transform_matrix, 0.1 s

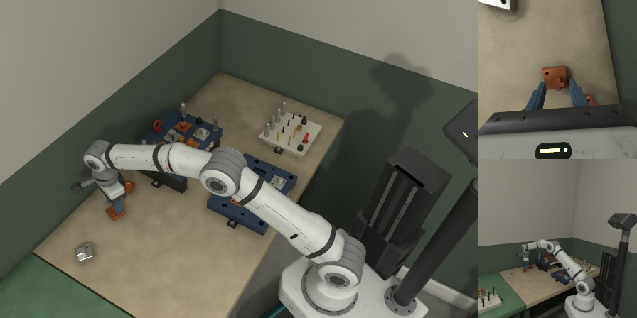R 434 -588 40, 0 0 -100, 6 -100 0, 42. Base. Camera 651 253 1142, -44 -51 -74, -79 61 4
matrix: 0.998 0.064 -0.001 0.434 0.064 -0.998 0.000 -0.588 -0.001 0.000 -1.000 0.040; gripper: 0.042
base: 0.000 0.000 0.000

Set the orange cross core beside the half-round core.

matrix: 0.998 0.070 -0.001 0.435 0.070 -0.998 0.000 -0.589 -0.001 0.000 -1.000 0.032
